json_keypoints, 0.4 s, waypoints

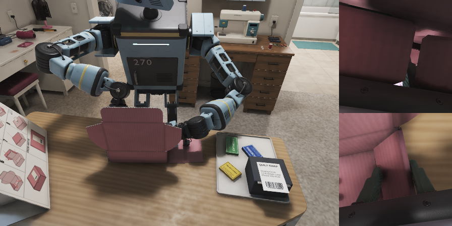R 544 -123 53, 52 -10 -85, -2 -99 11, 47. L 520 12 45, -5 -93 -37, 100 -5 0, 21. Base. Camera 1178 97 669, -80 -1 -59, -1 100 1
{"right": {"points": [482.4, -110.7, 155.3, 544.8, -89.3, 49.5, 543.8, -156.3, 56.8]}, "left": {"points": [525.3, 122.7, 89.9, 540.4, 10.5, 45.0, 499.2, 12.6, 44.9]}, "base": [0.0, 0.0, 0.000]}

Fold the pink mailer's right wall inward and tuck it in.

{"right": {"points": [477.5, -128.2, 129.8, 547.9, -128.8, 32.0, 547.7, -149.9, 34.2]}, "left": {"points": [526.0, 122.8, 73.9, 540.8, 9.4, 31.8, 498.9, 11.7, 31.7]}, "base": [0.0, -0.1, -0.001]}
